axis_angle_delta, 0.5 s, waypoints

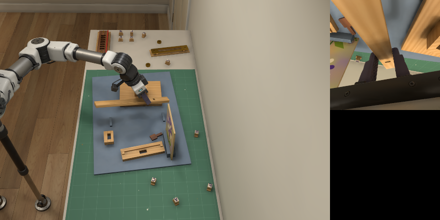R 758 251 127, 42 0 -91, -43 88 -20, 29. Base. Camera 803 -699 1182, 3 65 -76, 100 1 5

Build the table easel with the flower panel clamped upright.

position: -1.5 4.2 6.4; rotation: -0.58 0.40 0.71 33.4; gripper: 0.0
base: 0.0 0.0 0.0
